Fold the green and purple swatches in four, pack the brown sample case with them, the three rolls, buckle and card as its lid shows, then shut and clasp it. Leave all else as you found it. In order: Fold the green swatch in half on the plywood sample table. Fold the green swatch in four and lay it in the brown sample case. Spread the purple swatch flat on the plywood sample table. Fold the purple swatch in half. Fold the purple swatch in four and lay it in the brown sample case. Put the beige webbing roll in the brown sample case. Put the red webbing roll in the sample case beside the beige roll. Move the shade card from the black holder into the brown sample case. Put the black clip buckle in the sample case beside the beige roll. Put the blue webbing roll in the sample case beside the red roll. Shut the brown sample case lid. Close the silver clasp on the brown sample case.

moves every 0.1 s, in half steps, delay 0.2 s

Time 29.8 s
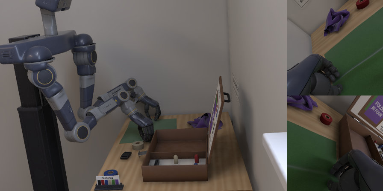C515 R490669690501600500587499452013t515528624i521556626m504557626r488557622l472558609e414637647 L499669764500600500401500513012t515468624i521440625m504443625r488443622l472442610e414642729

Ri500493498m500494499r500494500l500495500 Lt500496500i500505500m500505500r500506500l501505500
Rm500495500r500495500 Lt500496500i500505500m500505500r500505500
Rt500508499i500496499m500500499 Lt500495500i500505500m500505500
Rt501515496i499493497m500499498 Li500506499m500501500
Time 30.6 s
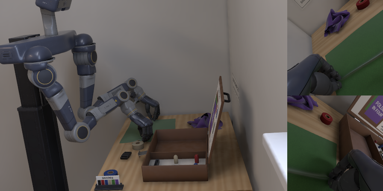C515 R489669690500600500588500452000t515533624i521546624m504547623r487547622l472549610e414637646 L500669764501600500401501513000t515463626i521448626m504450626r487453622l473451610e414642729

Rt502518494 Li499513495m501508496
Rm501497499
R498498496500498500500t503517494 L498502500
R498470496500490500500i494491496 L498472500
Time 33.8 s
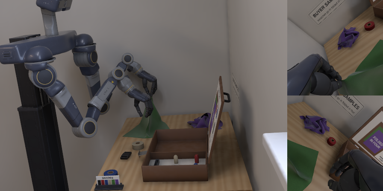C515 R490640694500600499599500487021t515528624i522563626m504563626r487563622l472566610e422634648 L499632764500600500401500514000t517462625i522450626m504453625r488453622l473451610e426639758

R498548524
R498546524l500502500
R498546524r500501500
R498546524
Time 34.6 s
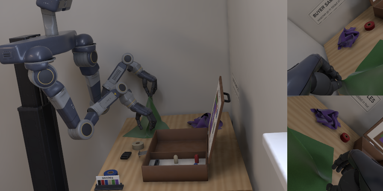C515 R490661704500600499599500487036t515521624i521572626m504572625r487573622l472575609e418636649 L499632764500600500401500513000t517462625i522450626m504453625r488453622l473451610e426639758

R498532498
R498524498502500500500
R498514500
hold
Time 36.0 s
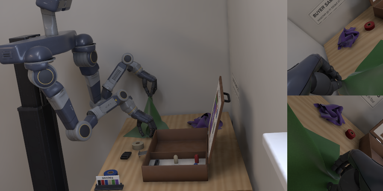C515 R490669705500600501599500487028t515524624i521567625m504567625r487565622l472569609e415637648 L499632764500600500401500513000t517462625i522450626m504453625r488453622l473451610e426639758

Ri500495500m500496500r500494500l500494500
Rt501505500i500495500m500496500r500494500l500494500
Rt501505500i500494500m500496500r500494500l500494500
Rt500506500i500494500m500496500r500494499l500494500
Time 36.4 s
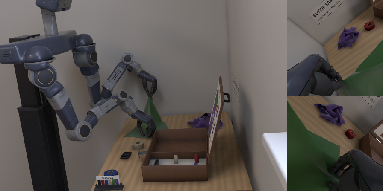C515 R490669705500600501599500487019t514528624i521561626m504562625r487557622l472563609e415637648 L499632764500600500401500513000t517462625i522450626m504453625r488453622l473451610e426639758

Rt500506500i500494500m500496501r500494499l500494500
Rt500506500i500494500m500496501l501494500
Rt500506500i500494499m500495500r500497500l501494500
Rt500507500i500493499m500495500
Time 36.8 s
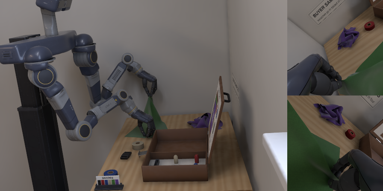C515 R490669705500600501599500487008t515533625i521555626m504557625r487550621l472555610e415637648 L499632764500600500401500514000t517462625i522450626m504453625r487453622l473451610e426639758

Rt500508499m500495500
Rt500503499m500495500
Rt501507498m500499499
Rt501516495i499493497m500498498
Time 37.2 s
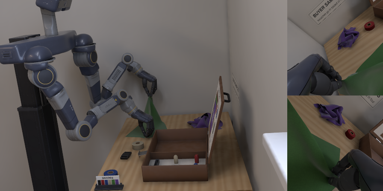C515 R490669705500600501599500487000t515536626i521550626m504551626r487547621l473549610e415637648 L499632764500600500401500514000t517462625i522450626m504453625r488453622l473451610e426639758

Rt502524492i499490496m500497498
Rt503527490i499488495m500495498
hold
hold
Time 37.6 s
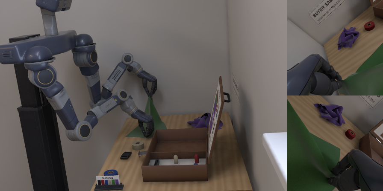C515 R490669705500600501599500487000t515536625i521549625m504550625r487547621l473549610e415637648 L499632764500600500401500514000t517462625i522450626m504453625r488453622l473451610e426639758

hold
R497490494
R497464492
R499440490
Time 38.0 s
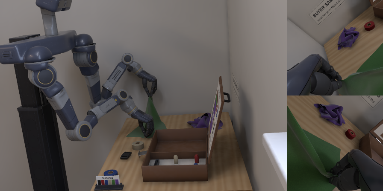C515 R490669705500600501599500487000t514538625i525547625m503550625r487547621l473549610e415637648 L499632764500600500401500513000t517462625i522450626m504453625r487453622l473451610e426639758

R497430486 L496498498
R496428482
R496428476
R499428470
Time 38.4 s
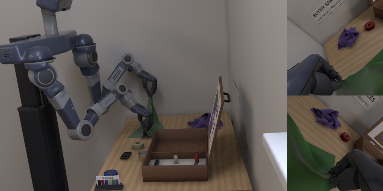C515 R490659703500600500599500487000t514539625i525547625m503550625r487547621l473549610e417636648 L499632764500600500401500514000t517462625i522450626m504453625r488453622l473451610e426639758

R499428468
R499426468
R499428468
R498450478
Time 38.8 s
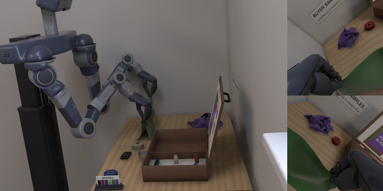C515 R490643697500600501599500487000t514539625i525547625m503550625r487547621l473549610e421634649 L499632764500600500401500514000t517462625i522450626m504453625r487453622l473451610e426639757

R497478492
hold
hold
R498500498
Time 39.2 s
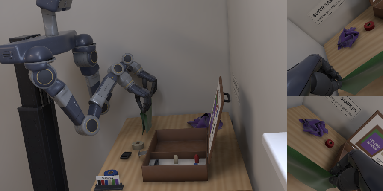C515 R490632693500600500599500487000t514539625i525547625m503550625r487547621l473549610e425632650 L499632764500600500401500514000t517462625i522450626m504453625r488453622l473451610e426639757

hold
hold
hold
hold
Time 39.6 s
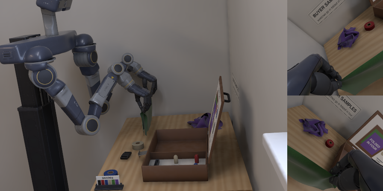C515 R490632693500600500599500487000t514539625i525547625m503550625r487547621l473549610e425632650 L499632764500600500401500513000t517462625i522450626m504453625r487453622l473451610e426639757

hold
hold
hold
hold
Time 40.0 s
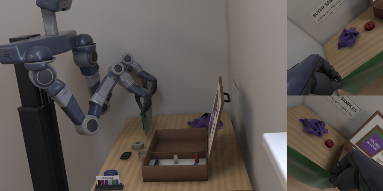C515 R490632693500600500599500487000t514539625i525547625m503550625r487547621l473549610e425632650 L499632764500600500401500514000t517462625i522450626m504453625r488453622l473451610e426639757

hold
hold
hold
R513506511500504500500 L523506510508504499500
